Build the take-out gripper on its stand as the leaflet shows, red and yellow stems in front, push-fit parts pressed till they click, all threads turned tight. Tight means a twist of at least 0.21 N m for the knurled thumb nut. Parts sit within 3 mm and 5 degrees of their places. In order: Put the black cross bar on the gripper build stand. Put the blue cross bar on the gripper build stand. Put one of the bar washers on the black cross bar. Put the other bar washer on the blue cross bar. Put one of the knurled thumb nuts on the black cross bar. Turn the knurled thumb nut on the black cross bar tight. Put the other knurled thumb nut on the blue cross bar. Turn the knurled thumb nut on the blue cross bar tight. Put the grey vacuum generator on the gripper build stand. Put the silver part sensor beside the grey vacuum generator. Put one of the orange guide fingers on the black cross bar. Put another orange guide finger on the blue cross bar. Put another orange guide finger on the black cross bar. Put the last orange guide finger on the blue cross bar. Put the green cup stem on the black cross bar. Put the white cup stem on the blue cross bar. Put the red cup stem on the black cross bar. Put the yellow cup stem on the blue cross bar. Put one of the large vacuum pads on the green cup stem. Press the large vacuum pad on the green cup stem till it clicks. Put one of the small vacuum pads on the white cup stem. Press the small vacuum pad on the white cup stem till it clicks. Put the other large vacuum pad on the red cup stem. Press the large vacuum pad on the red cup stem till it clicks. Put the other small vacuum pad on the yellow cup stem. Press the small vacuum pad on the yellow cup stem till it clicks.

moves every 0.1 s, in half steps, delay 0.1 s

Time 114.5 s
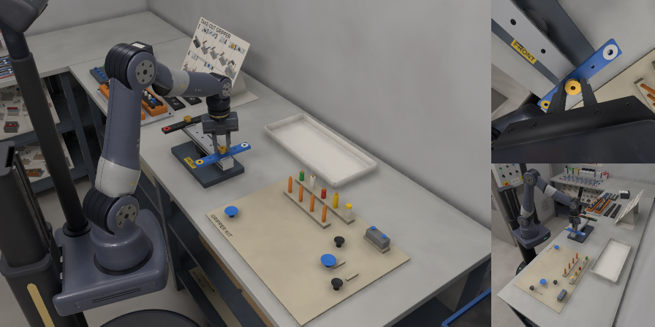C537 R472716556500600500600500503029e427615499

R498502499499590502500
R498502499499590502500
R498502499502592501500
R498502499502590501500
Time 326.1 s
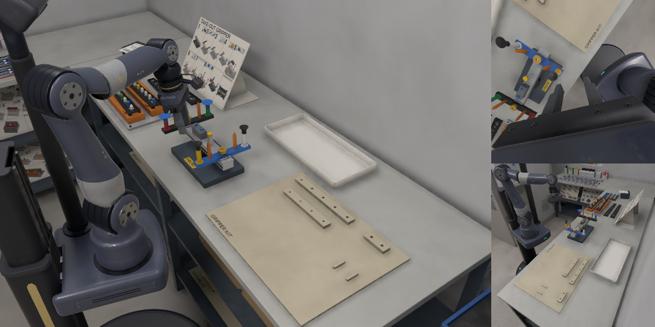C537 R449677529516599498488500401041e398609458

hold
hold
hold
hold
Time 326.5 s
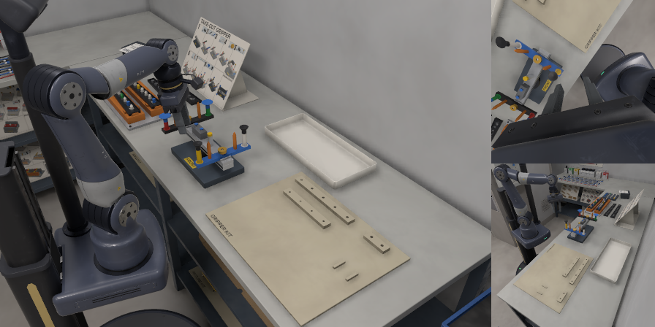C537 R449677529516599498488500401041e398609458

done
